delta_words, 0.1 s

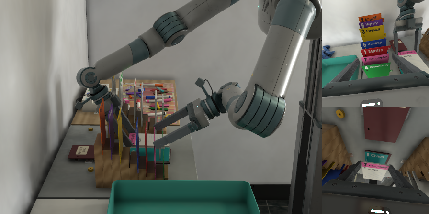R -104 684 1559, 54 84 -2, 3 0 100, 104. L -3 595 1376, -86 50 0, 0 0 100, 128. Base. Camera 760, 0 34 94, 100 -1 0

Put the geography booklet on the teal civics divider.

R right 1 down 1 near 1 tipaway 0 close 8 L right 0 open 1 B500500500
